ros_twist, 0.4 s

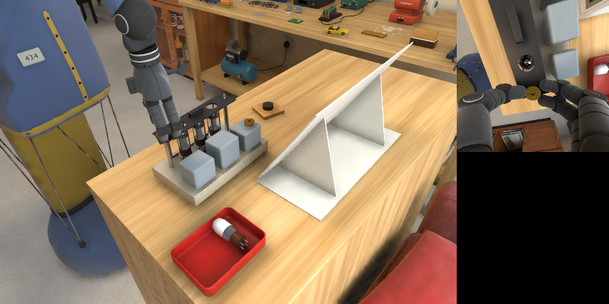R 713 -62 151, 1 0 -100, 90 -43 1, 21, tips 0 -23 159, 15 21 161, -15 20 160. Camera 1225 -464 593, -48 60 -63, 81 58 -7

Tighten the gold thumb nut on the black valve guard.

twist: {linear: {x: 0.000, y: -0.002, z: 0.000}, angular: {x: 0.00, y: 0.00, z: 0.00}}
gripper: {position: 0.013}
thumb: {thumb_x: 0.000, thumb_y: -0.001, thumb_z: 0.000}
index: {index_x: 0.000, index_y: -0.018, index_z: -0.002}
middle: {middle_x: 0.000, middle_y: -0.016, middle_z: -0.001}
